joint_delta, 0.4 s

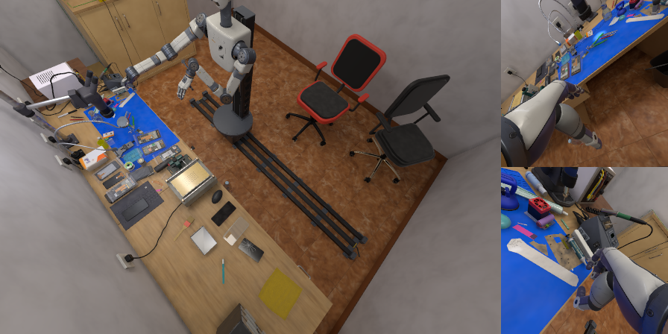R joints 55 22 -32 42 2 -78 75, 716 -431 40, 0 -1 -100, 38 -93 1, 24, tips 17 20 107, 17 73 107, 6 44 74, -10 40 66, -22 39 60. L joints 23 -7 -42 120 -16 -114 34, 451 -17 159, 0 0 -100, -100 0 0, 96, tips 15 12 123, 21 -106 124, 4 -106 125, -13 -107 122, -28 -104 102. Torso joints 671. Base. Camera 921 1057 1275, -33 -25 -91, -72 69 7

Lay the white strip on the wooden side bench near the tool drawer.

R528455490359479593521499t500500500i500500500r500500500l500500500
